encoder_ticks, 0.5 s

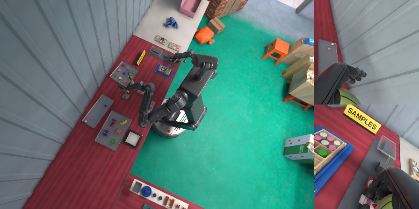R joints -30 24 25 124 50 -65 -15, 308 -334 13, 2 13 -99, 98 17 5, 4, tips 18 32 105, 19 60 107, 6 43 72, -10 40 64, -21 39 58. L joints 38 52 -5 139 29 -104 149, 477 325 424, 93 -33 -17, -23 -88 42, 96, tips 15 12 123, 21 -106 124, 4 -106 125, -13 -107 122, -28 -104 102. Torso joints 457. Base. Camera 52 843 1761, 7 -35 -93, -82 -55 14
1711,2323,2330,3461,2614,1312,1878,4,18,32,105,19,60,107,6,43,72,-10,40,64,-21,39,58,2486,2640,1986,3634,2374,866,3745,96,15,12,123,21,-106,124,4,-106,125,-13,-107,122,-28,-104,102,457,0,0,2048

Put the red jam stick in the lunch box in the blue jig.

1711,2335,2343,3512,2613,1271,1922,2,18,33,105,19,57,106,6,43,67,-10,41,60,-21,40,54,2486,2640,1986,3634,2374,866,3745,96,15,12,123,21,-106,124,4,-106,125,-13,-107,122,-28,-104,102,457,0,0,2048
